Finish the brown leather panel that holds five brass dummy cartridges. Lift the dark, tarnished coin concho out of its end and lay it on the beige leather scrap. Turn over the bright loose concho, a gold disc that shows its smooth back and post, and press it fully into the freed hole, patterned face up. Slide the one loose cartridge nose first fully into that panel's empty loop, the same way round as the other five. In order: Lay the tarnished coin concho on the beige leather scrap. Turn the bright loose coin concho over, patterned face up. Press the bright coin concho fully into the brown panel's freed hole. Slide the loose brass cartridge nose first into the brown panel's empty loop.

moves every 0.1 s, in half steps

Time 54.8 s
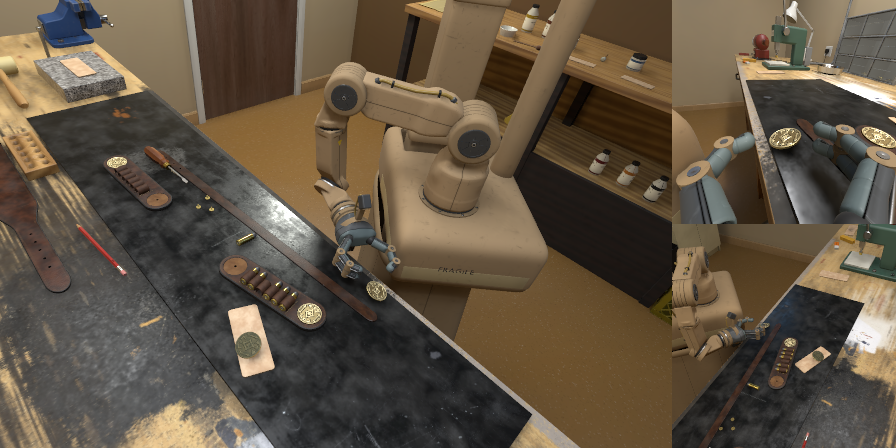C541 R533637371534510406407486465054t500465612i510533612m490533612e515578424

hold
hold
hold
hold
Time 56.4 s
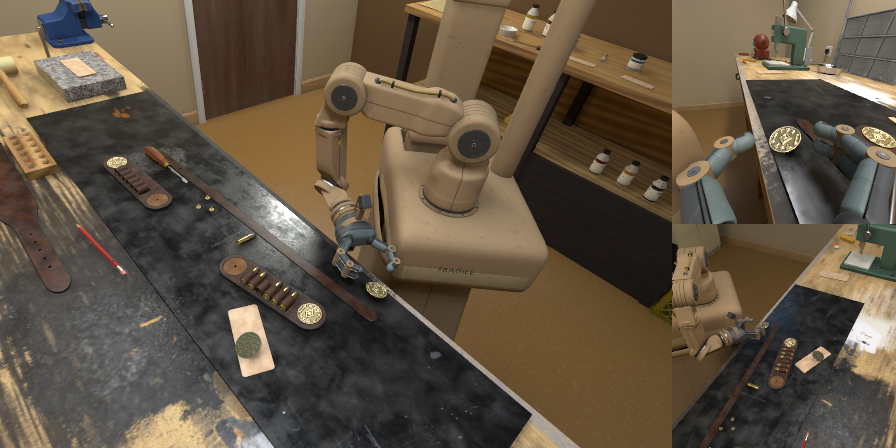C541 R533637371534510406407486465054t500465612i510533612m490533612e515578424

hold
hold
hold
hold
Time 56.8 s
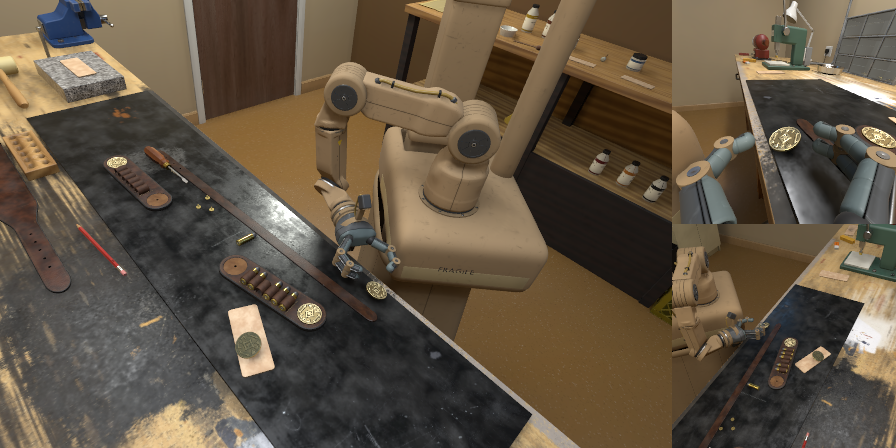C541 R533637371534510406407486465054t500465612i510533612m490533612e515578424

hold
hold
hold
hold
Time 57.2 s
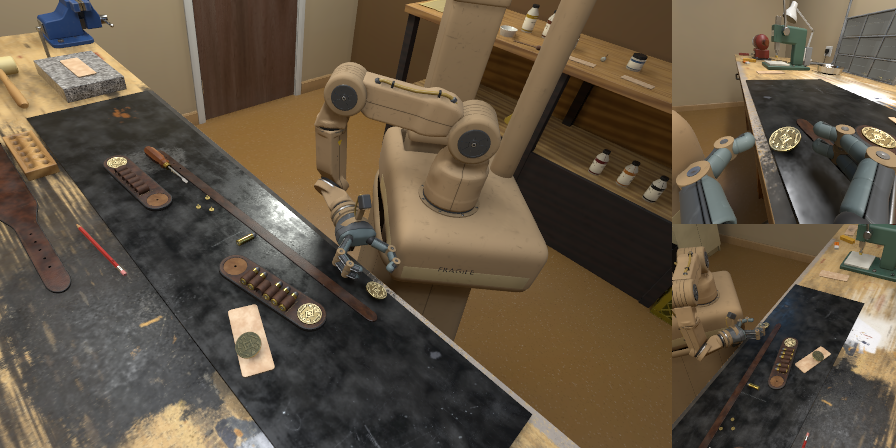C541 R533637371534510406407486465054t500465612i510533612m490533612e515578424

hold
hold
hold
hold
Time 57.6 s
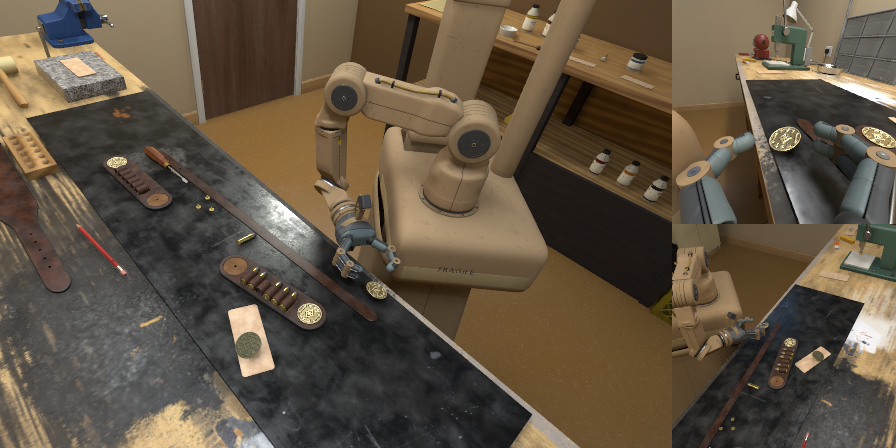C541 R533637371534510406407486465054t500465612i510533612m490533612e515578424

R499486496504496507500t500504497i500496497m500496497
R499474496507492513500t500504499i500498500m500498500
R501478496511486520500t500502498i500498498m500498498
R501486496512482526500t500500501i500501500m500499500
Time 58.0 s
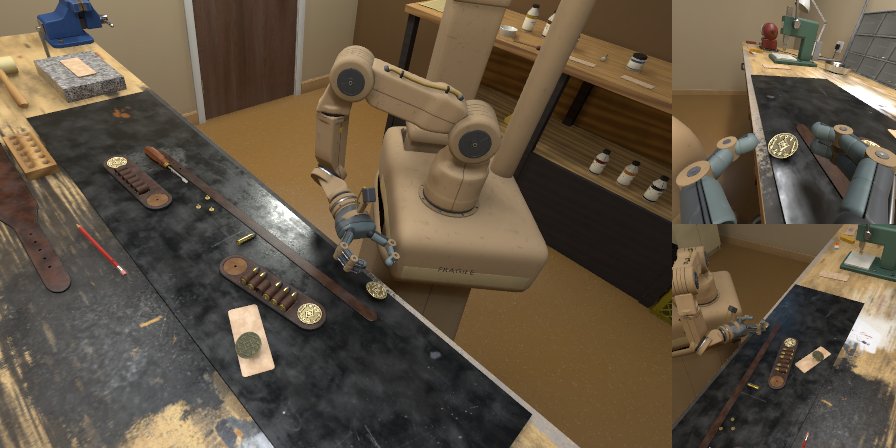C541 R533633371539521410413478457048t500469610i510531611m490531611e517570421

R501490496513480528500t500502499i500498499m500498499
R501490494515480527500t500500499i500499499m500499499
R501492494515480527500t500500499
R501492494515482527500t500502499i500498499m500498499
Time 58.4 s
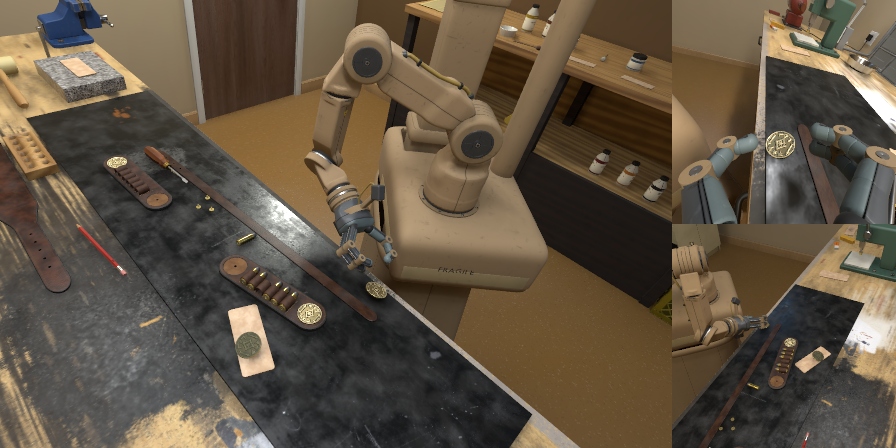C541 R533632370546539420426466441047t500469609i510530610m490530610e520559415

R503494493515482527500t500499500i500501500m500501500
R503494493513480528500t500502499i500498499m500499499
R503496493513480528500t500500499i500500499m500501499
R503496493515480527500
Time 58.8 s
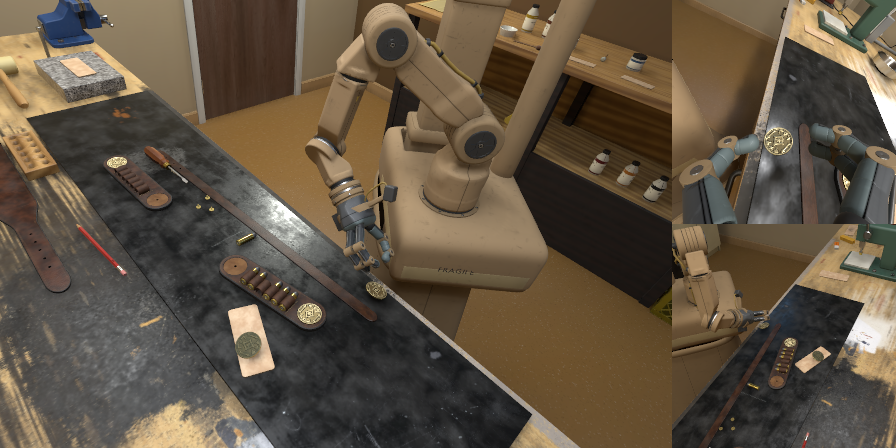C541 R534631369546557432444459428045t500470608i510529609m490529609e526550409

R503498493515482527500i500501500m500501500
R503498493515482529500
R503498493515480529500
R502500491515480527500
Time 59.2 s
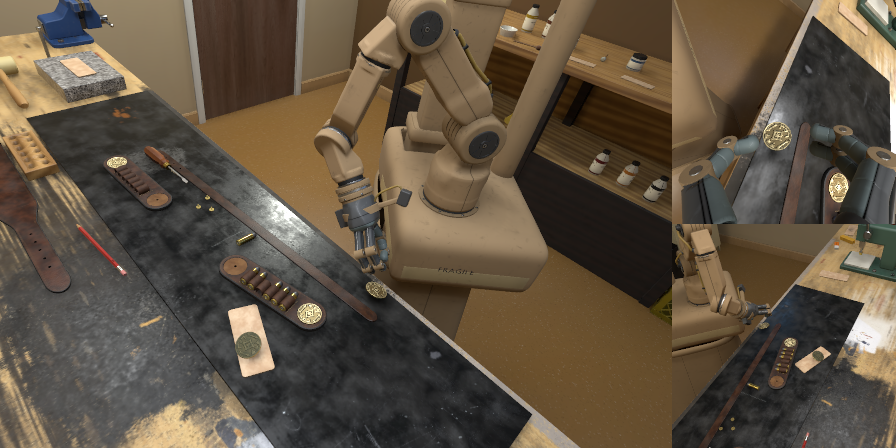C541 R535631369541574446465458416046t500470608i510530609m490530609e534542404

R502502491515482527500
R503500493515482527500
R503500493515480527500
R504504493515480527500
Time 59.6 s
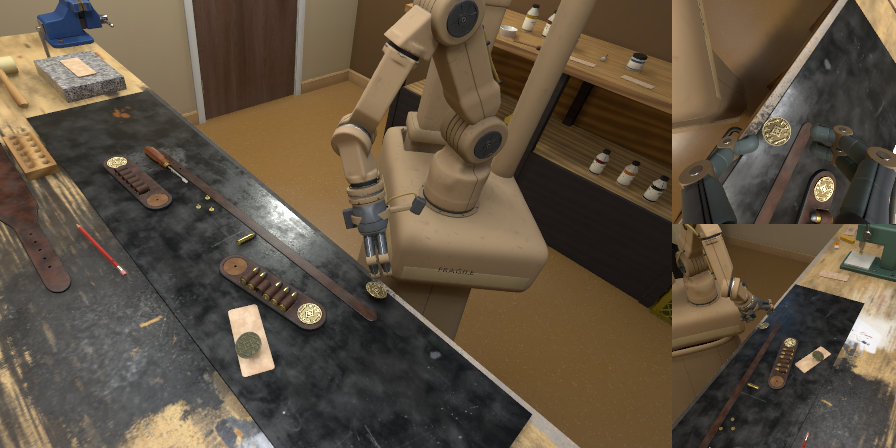C541 R535631368530587460487462408046t500470608i510530609m490530609e543537401

R503504493515480527500
R503504493515480527500
R503504493515482527500
R503506493515482527500
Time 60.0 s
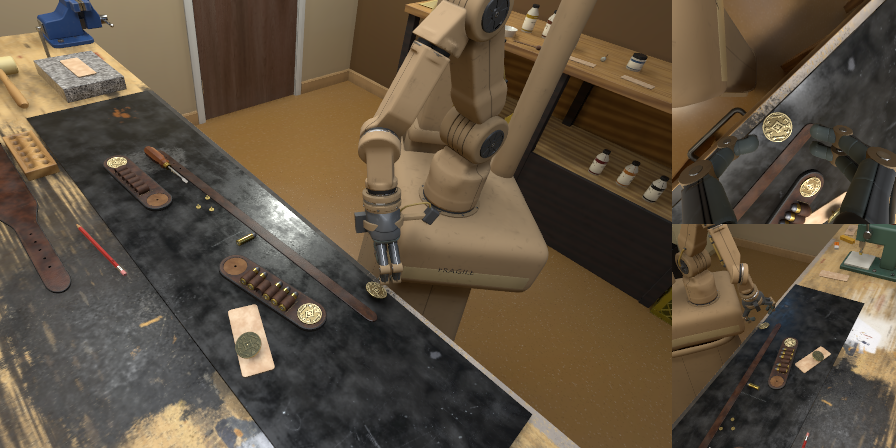C541 R536632367515595474508472404046t500470608i510530609m490530609e550534398

R503506493515480527500
R503506495515480529500
R501508496515482529500
R501508494515482527500
